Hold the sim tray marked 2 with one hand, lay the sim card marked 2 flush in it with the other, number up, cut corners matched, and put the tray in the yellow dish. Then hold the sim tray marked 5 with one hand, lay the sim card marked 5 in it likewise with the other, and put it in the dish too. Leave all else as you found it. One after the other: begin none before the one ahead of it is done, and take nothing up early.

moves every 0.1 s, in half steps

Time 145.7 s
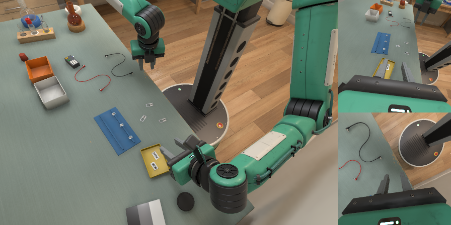C556 R488638391496598517597500523032e423550434 L509631306454559566583500556040e608612325

done
